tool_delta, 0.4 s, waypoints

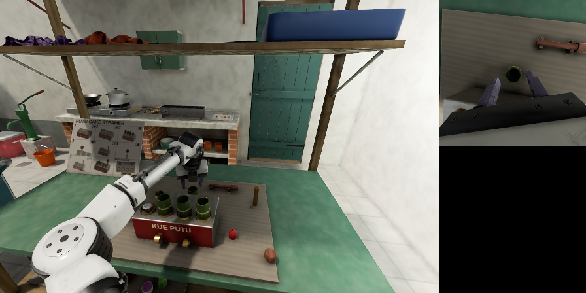R -109 439 607, -8 94 33, 98 0 21, 56. Base. Head 20 24. Camera 539, 0 41 91, 100 0 0

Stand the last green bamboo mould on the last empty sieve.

R493500540500500500500 B500500500
